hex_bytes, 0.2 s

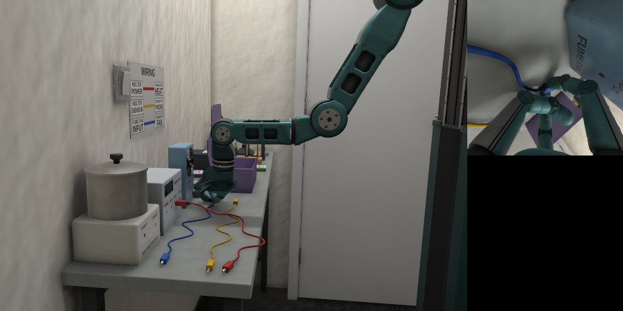R -66 322 1121, -27 71 65, -28 -70 66, 21, tips 0 29 106, 11 6 148, -13 7 149. Base. Camera 1130, 0 17 99, 100 -1 0

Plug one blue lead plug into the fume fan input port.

800800800800800800F548007FF7EF800800800800800800800800800
